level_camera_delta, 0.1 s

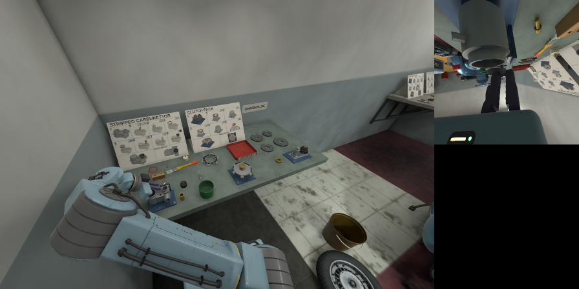R -288 567 432, 57 72 41, -58 0 82, 10. Camera 1468, 0 60 80, 100 0 0

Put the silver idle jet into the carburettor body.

R500505500500500500490
